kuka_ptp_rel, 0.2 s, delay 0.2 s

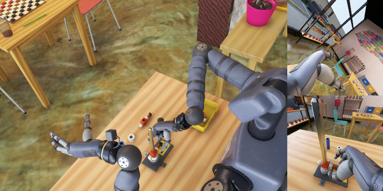R joints 92 21 -101 134 36 -79 137, 397 71 78, 5 53 -85, 100 -8 1, 30, tips 16 16 125, 16 78 126, 7 43 69, -10 41 60, -21 39 54. L joints 52 47 -11 132 20 -88 127, 556 299 401, 90 -44 -4, -44 -90 2, 96, tips 15 12 123, 21 -106 124, 4 -106 125, -13 -107 122, -28 -104 102. Torso joints 515. Camera 53 530 1082, 41 -50 -76, -84 -54 -10

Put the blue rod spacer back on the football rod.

R: PTP_REL {A1 2.30, A2 -0.88, A3 1.85, A4 -8.08, A5 5.45, A6 6.23, A7 -6.20}
R: GRIP(32.2)
R: SET_thumb({thumb_x -1.1, thumb_y 0.3, thumb_z 0.1})
R: SET_ring({ring_x 0.1, ring_y 0.1, ring_z 1.6})
R: SET_little({little_x -0.5, little_y -0.2, little_z 1.4})
L: PTP_REL {A1 0.99, A2 -0.27, A3 -0.50, A4 -0.10, A5 0.02, A6 -0.63, A7 -0.13}
SET_torso({t1 -2.4})
